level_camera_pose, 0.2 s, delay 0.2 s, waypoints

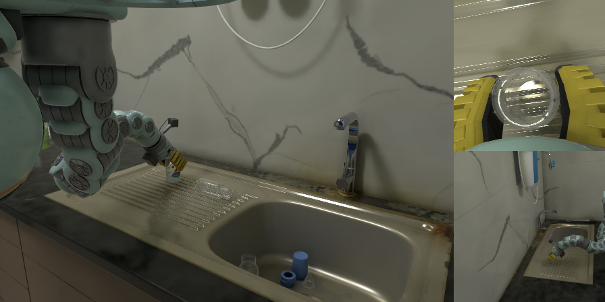R -163 333 1021, 39 74 55, 81 0 -58, 43. Camera 580, 0 28 96, 100 -1 0
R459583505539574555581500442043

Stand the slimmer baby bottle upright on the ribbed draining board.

R459584505539574555581500442038
